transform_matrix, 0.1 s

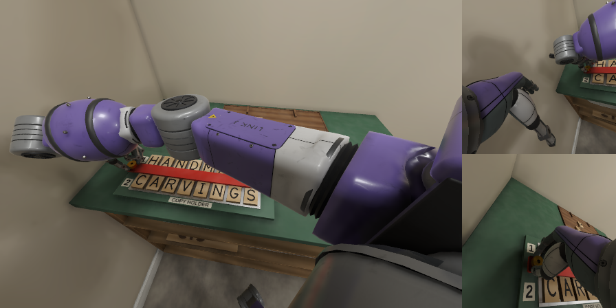R 611 -9 53, 0 1 -100, 35 -94 -1, 18, tips 14 29 124, 23 62 125, 6 64 125, -10 43 56. L 445 222 247, 0 0 -100, -100 0 0, 96, tips 15 12 123, 21 -106 124, 4 -106 125, -13 -107 122. Base. Head -40 47. Camera 153 -51 446, 52 -44 -73, -64 -76 0
right matrix: 0.938 0.347 -0.004 0.611 0.347 -0.938 0.006 -0.009 -0.002 -0.007 -1.000 0.053; gripper: 0.018; thumb: 0.014 0.029 0.124; index: 0.023 0.062 0.125; middle: 0.006 0.064 0.125; ring: -0.010 0.043 0.056
left matrix: -0.001 -1.000 -0.003 0.445 -1.000 0.001 0.000 0.222 0.000 0.003 -1.000 0.247; gripper: 0.096; thumb: 0.015 0.012 0.123; index: 0.021 -0.106 0.124; middle: 0.004 -0.106 0.125; ring: -0.013 -0.107 0.122
base: 0.000 0.000 0.000
head: -0.701 0.822

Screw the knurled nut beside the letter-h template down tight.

right matrix: 0.929 0.371 -0.005 0.610 0.371 -0.929 0.006 -0.009 -0.002 -0.007 -1.000 0.053; gripper: 0.004; thumb: 0.017 0.052 0.116; index: 0.022 0.051 0.121; middle: 0.005 0.052 0.120
left matrix: -0.001 -1.000 -0.002 0.445 -1.000 0.001 0.000 0.222 0.000 0.002 -1.000 0.247
